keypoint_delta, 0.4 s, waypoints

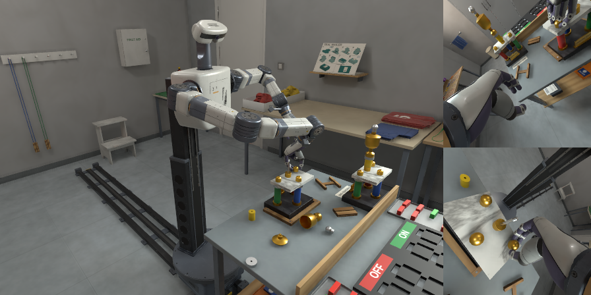R 323 603 1183, 24 97 4, -87 20 44, 22, tips 15 27 124, 24 64 126, 6 63 126, -10 40 66, -21 39 60. L 371 573 1473, 0 100 0, -68 0 73, 35, tips 15 -22 124, 24 -72 125, 6 -72 126, -10 -40 66, -21 -39 60. Base. Camera 775, -1 38 92, 100 3 0

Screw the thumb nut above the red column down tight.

R511500526447504442513497452t502515496i499492498m500494497r500500495l501501496 L500500500497500503503500496t500501500i500500500m500500500r500500500l500500500 B500500500
